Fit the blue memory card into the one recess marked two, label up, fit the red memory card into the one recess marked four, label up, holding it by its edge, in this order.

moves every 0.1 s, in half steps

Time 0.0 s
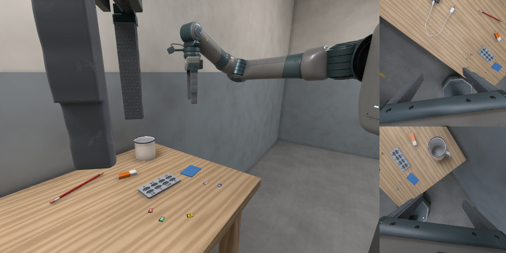C516 R502530452500600500490500599128e565498498 L482516298500600500490500599128e552466251

R503498498500500500487 L503498498
R504500492500502500500
R507504485500504500487e494498495
R510510473500508500500e495492496
R514518458500512500486e495488496
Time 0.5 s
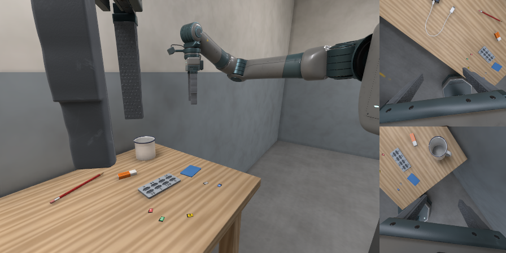C516 R503531449500600500492500600089e564497498 L482516298500600500490500599128e552466251

R520526442500518500500e490482493
R526536423500520500487e487478489 Le495506506
R530544407500520500500e478472483
R534552392498520501487e470478475
R537558383498520501500e463498465
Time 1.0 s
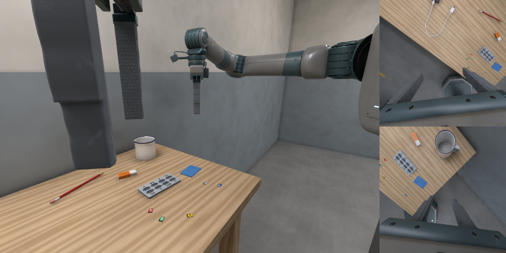C516 R508540433500600501506499600062e562493496 L482516298500600500490500599128e551467251

R541560378498522501486e453512455
R541560375500522500500 Le498502504
R541560375499522498487e442530436
R541560375499520498500
R542566377497520500497
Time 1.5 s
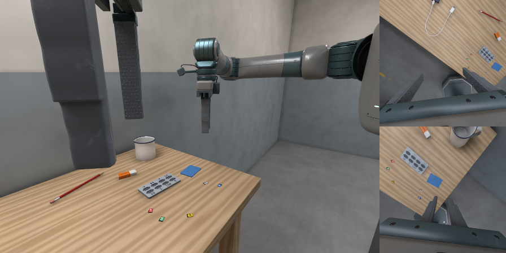C516 R515553408500600501521499598032e552496485 L482516298500600500490500599128e551466251

R539568379498520501500
R538570382498520501500
R534570390498520501500
R534572402498520501500
R527572421500522500500
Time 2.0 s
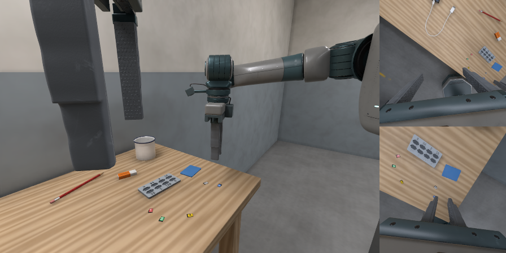C516 R521567386500600501534499594032e541505470 L482516298500600500490500599128e551466251

R520572439500522500500
R516566457497520500500
R512558469498518501500
R509546481498514501500
R506536488498510501500
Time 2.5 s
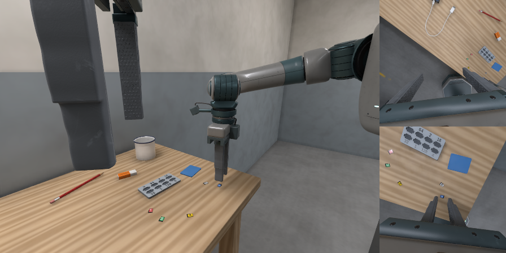C516 R524579378500600500546500589032e539514462 L482516298500600500490500599128e551466251

R503524493500508500500
R500516497500504500500
R502508499
hold
hold
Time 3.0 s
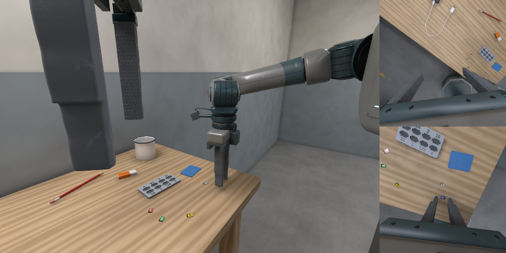C516 R524582378500600500548500588032e539517461 L482516298500600500490500599128e551466251

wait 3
R503498500
hold
hold
R503498500500500500492
R501502502
R498506501
R497510502
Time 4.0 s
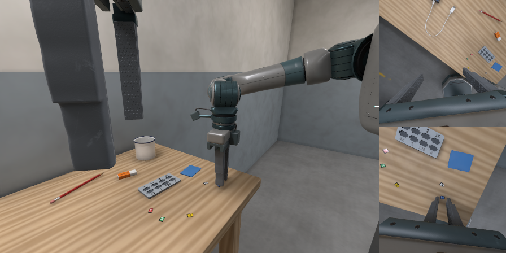C516 R524583378500600500548500588024e539517461 L482516298500600500490500599128e551466251

R497510502
R498510501
R498510501
R500508500
R502506499
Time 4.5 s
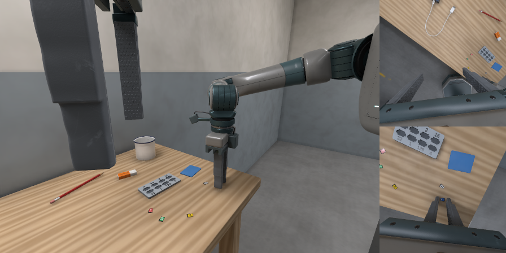C516 R523585378500600500548500588024e539518461 L482516298500600500490500599128e551466251

R503504500
R503504500
R503504500
R503506500
hold
R503498500
hold
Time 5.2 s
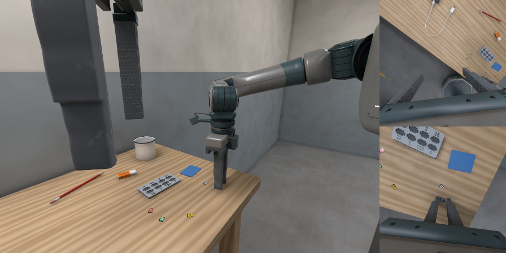C516 R523586378500600500548500588024e540519461 L482516298500600500490500599128e551466251

hold
hold
hold
hold
R502498499500500500493
hold
